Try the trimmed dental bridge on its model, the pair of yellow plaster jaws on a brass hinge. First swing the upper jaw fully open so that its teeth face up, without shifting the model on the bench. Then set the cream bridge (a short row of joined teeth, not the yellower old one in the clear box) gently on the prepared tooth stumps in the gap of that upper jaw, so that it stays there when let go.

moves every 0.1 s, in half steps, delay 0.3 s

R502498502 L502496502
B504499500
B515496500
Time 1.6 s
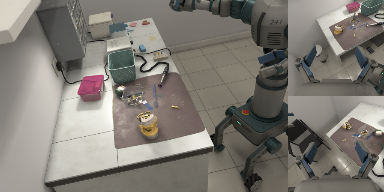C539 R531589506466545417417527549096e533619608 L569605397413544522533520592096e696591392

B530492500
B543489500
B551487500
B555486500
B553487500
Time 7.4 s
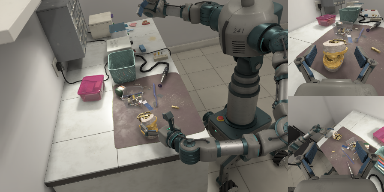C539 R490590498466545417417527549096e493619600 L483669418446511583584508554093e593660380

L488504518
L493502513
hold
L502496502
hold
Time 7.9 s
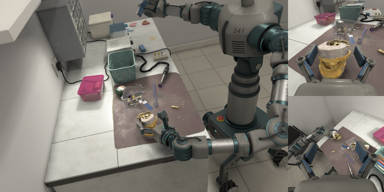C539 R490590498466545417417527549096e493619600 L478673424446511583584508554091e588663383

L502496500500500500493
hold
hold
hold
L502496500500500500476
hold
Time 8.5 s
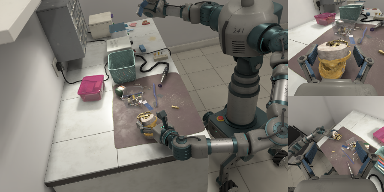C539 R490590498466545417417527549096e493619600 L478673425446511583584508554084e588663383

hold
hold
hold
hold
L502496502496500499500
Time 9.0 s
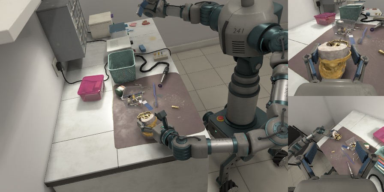C539 R490590498466545417417527549096e493619600 L478673425446511583584508554075e588663383

L502494502492500498500
L502492502484500497500
L501488504476500495500
L500486508469502494500
L500484508465502493500e485444483
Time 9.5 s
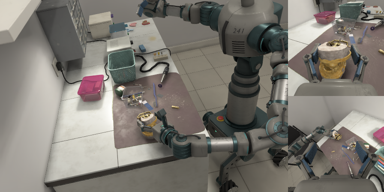C539 R490590498466545417417527549096e493619600 L478673425446515583584509553075e588662383

L500484508465502493500e483442484
L500484510465502493500
L500486510465500493500
L500486510465500493500
L500484510467502491500
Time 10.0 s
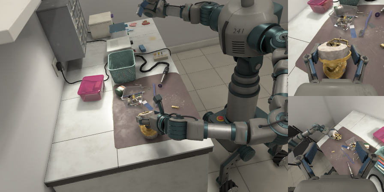C539 R490590498466545417417527549096e493619600 L478670427449543574586520548075e586649378

L500486512467502491500
L499488514465502493500
L499488514465502493500
L500488512465502493500
L500490512465502493500
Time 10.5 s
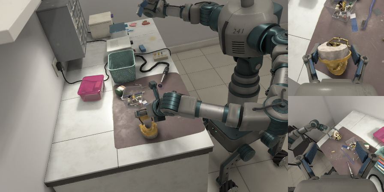C539 R490590498466545417417527549096e493619599 L477668429453569555588528539075e580635377

L499492514465500493500
L501492515467500491500
L502492513469502492500
L500494510473502494500
L500496508482500496500
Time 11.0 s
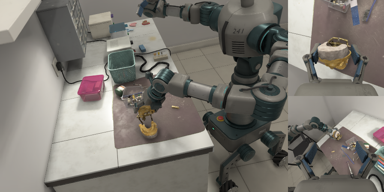C539 R490590498466545417417527549096e493619599 L476666433459586529590534527075e572624381

L501496504490500498500
hold
hold
hold
hold
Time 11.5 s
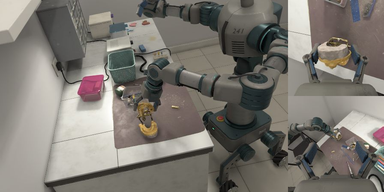C539 R490590498466545417417527549096e493619599 L476666435463592512592535520075e565617386

hold
L504496499
hold
hold
L504496501498500500500
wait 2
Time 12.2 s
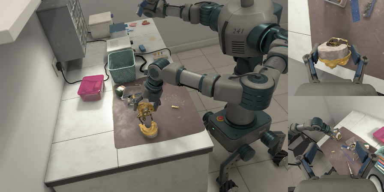C539 R490590498466545417417527549096e493619600 L476666435462592512592535520075e565617386

L504496501498500500500
L504496501494500499500
L502496502488500498500e482482517
L501496504480500496500
L501496506475500495500
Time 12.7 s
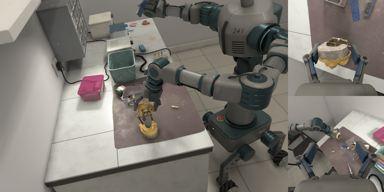C539 R490590498466545417417527549096e493619600 L476667435463592511592535519075e565617387

L502500509471500494500
L500498508467498493500
L500500510467498493500
L500500510467500493500
L502502509467500493500
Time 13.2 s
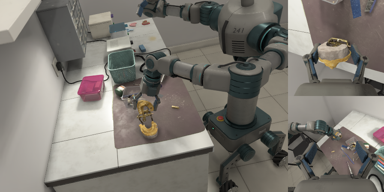C539 R490590498466545417417527549096e493619600 L475667437467594489593534511075e559611393

L500502508469500494500
L500504508469500492500
L503502507475500495500
L503502505480500496500
L502500502487500495500
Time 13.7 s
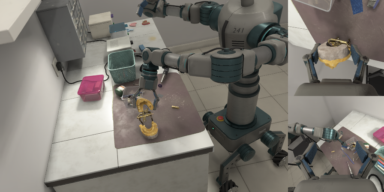C539 R490590498466545417417527549096e493619600 L475668439473587460595530501075e549606406

L502500502492500498500
L504498501
L504498499500500500521
hold
L502498500
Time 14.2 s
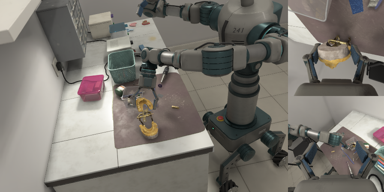C539 R490590498466545417417527549096e493618600 L475669440475581446596527497075e544605415

hold
hold
hold
L507482507502500502500
L511464516505498505500
L518440530512494513500
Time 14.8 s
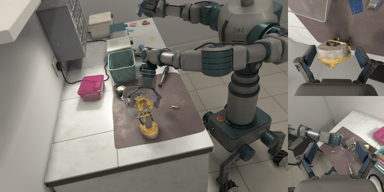C539 R490590498466545417417527549096e493618599 L475669440476581446596527497096e544605415

L527428538517488518495
L537448528526482524500
L542482515535478529492
L542500504540476533500
L542504504540476533495
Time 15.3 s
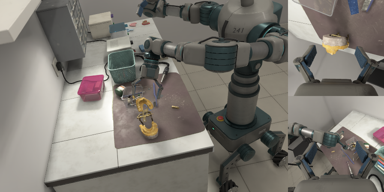C539 R490590498466545417417527549096e493618600 L478658446471583452594535504094e546600413

L544506505541476529500
L544504505544476527496
L544504505546476524500
L544506505547478522495e556536446
L544506505547478520500
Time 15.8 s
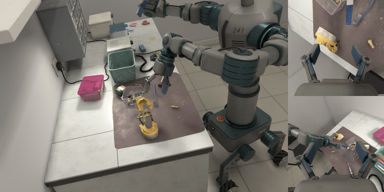C539 R490590498466545417417527549096e493619599 L489657449455586475576552539081e558604396

L542508504547478518495
L542520504550478516500
L540536504550480514496
L540552504551482510500
L538558504549484508500
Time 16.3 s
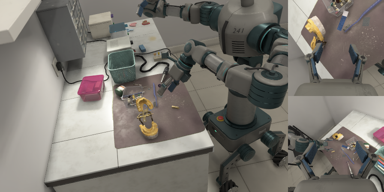C539 R490590498466545417417527549096e493619600 L501659450441581501554539574066e573615381

L530546504538488506500
L520528504526492503500
L510512502
L506502501504500501497
L502498500500500500500e498494500
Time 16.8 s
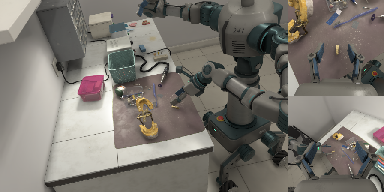C539 R490590498466545417417527549096e493619600 L510672452432570524538505592062e592634372

hold
hold
hold
L500506500500500500488
L496514501500502500468
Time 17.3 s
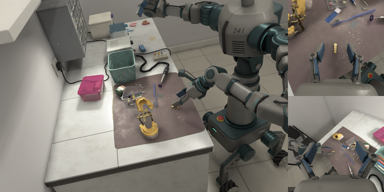C539 R490590498466545417417527549096e493619600 L511674452432568527537500593059e594635372

L493522503
L491526502500502502489
L494522501500502502500
L500516502
L502510500
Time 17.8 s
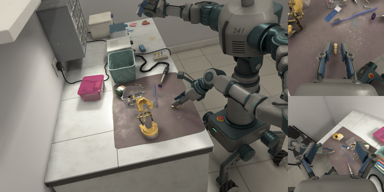C539 R490590498466545417417527549096e493619600 L510677452432568527537500593027e594637372

L500506500
hold
hold
L502498500500500500485
hold
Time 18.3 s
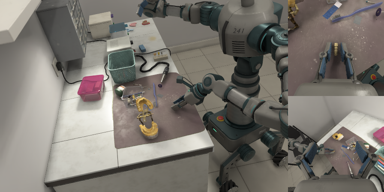C539 R490590498466545417417527549096e493619600 L509682452432568528538500592023e594640373

hold
hold
hold
hold
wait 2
L500474500
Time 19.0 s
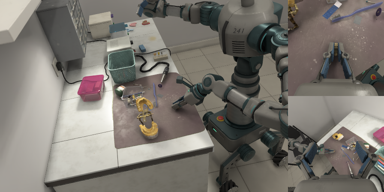C539 R490590498466545417417527549096e493619600 L509682452432568528538500592009e594640373

L498452498e493468496
L493444495
L487450493
L489468496
hold
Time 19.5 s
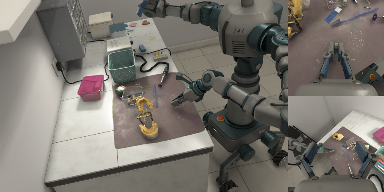C539 R490590498466545417417527549096e493619600 L509676452432568528538500592008e593637372

hold
hold
L500494498505494495500
L497490493511488488500
L496484491516478479500
L492480488522470470500
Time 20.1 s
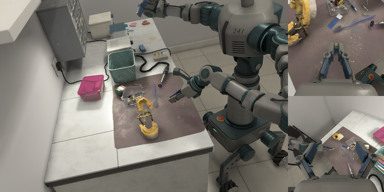C539 R490590498466545417417527549096e493619599 L506671451432568528538500592008e592633372

L490476488527468467500e476476507
L491476486527466467500e476476509
L493476486525464466500e476480507
L493478486523464466500
L489476485521462467500
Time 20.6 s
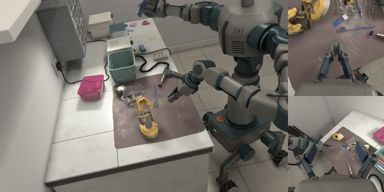C539 R490590498466545417417527549096e493619600 L504667448443577527515478596008e588629373

L491476486519460467500
L493476486515460466500
L491478486513460466500
L491476486513458468500
L491478486513458468500
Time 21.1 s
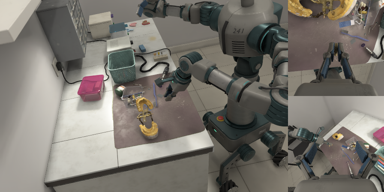C539 R490590498466545417417527549096e493619600 L501662444460588526471460587008e581624376

L491482484511458467500
L489486484509458467500
L487490483504456468500
L486492481502456468500e464482525
L487494481500456467500e464480527
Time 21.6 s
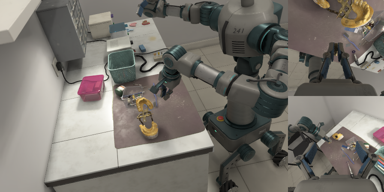C539 R490590498466545417417527549096e493619600 L498657440480595525429468562008e573619381

L487494481498456469500
L487494481496456469500
L486494481494454470500
L486494481492454470500
L487494481490456469500
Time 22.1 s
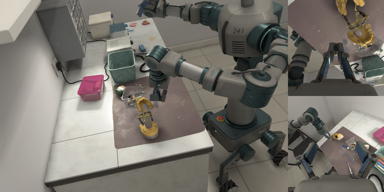C539 R490590498466545417417527549096e493619600 L494655435500597522404494526008e564614387

L482498486490456469500
L475500493487456471500
L469506504487460473500
L465510511486466477500
L473510511489476484500
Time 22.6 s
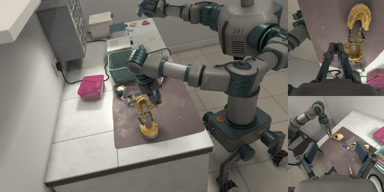C539 R490590498466545417417527549096e493619600 L488654430520596519404524482008e554611398

L486506507494486491500
L497502504
hold
hold
hold
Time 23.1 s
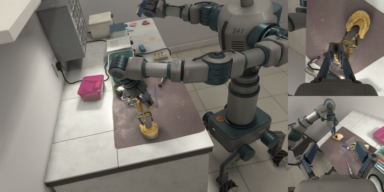C539 R490590498466545417417527549096e492619599 L480657432534593517420538454008e542612415

hold
hold
hold
L506496499
hold
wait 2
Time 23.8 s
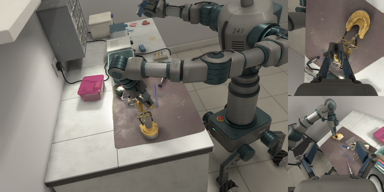C539 R490590498466545417417527549096e492619599 L480657432534593517420538454008e542612415

L504500503
L504504503498498500500
L503508505
L502510509
L502508511
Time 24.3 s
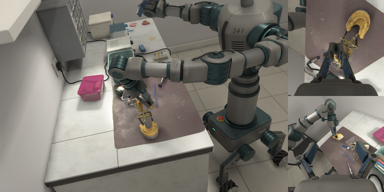C539 R490590498466545417417527549096e492619599 L480657433534593517420538454008e542612415

L503504507
L503500505
hold
hold
hold
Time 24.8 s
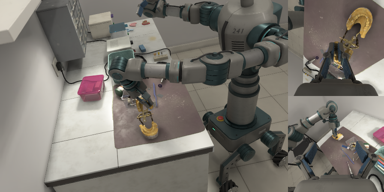C539 R490590498466545417417527549096e492619599 L480660435534593516420537453008e542613416

L504500501
L504500501502500498500
L505500503
L505500503500500500500
L504500503
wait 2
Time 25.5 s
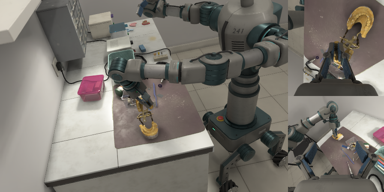C539 R490590498466545417417527549096e492619599 L480660435535592517420539453008e541614417

hold
L504498501
L504498503
L504500503
hold
L506498501
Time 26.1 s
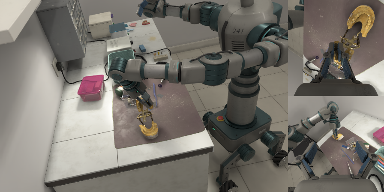C539 R490590498466545417417527549096e492619599 L480661436534592517420538453008e541614417

hold
hold
L504498501500500500513
hold
hold
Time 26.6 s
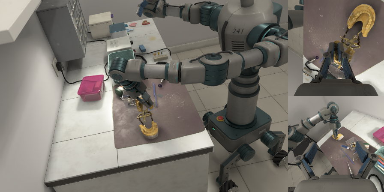C539 R490590498466545417417527549096e492619599 L480661436534592517420538453008e541614417

L504496499
L505494497500500502508
L504486493
L503472484502500500526
L502452472507498504500
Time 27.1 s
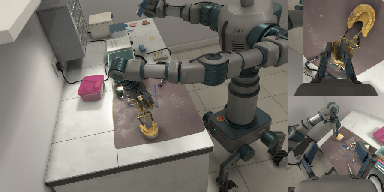C539 R490590498466545417417527549096e492619599 L479661436535592517420538453024e541614417

L500436461513494509540
L498428457516492511531
L498432459518490512527
L500446469515492509500
L502464482511496506500
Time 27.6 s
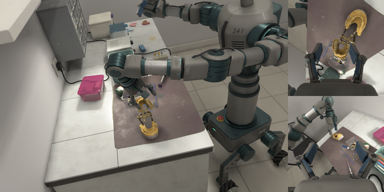C539 R490590498466545417417527549096e492619599 L478650429530592524420538453079e542610416

L504482493505498503500
hold
hold
hold
hold
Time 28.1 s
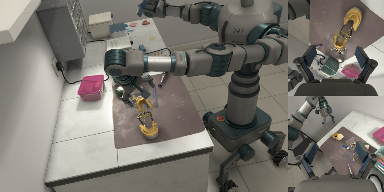C539 R490590498466545417417527549096e493619599 L477640423523591535420538453096e542606417

hold
L510500502
hold
L510500502
hold
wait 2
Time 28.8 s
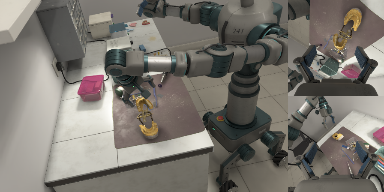C539 R490590498466545417417527549096e492619599 L477640423523591534420538453096e543606416

hold
hold
hold
hold
hold
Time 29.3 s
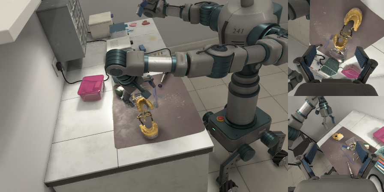C539 R490590498466545417417527549096e493619599 L477640423523591535420538453096e543606416

hold
hold
hold
hold
hold
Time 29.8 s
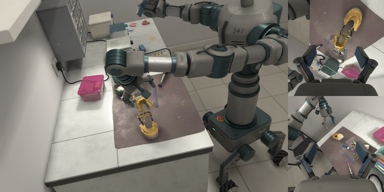C539 R490590498466545417417527549096e493619599 L477640423523591535420538453096e543606416

done
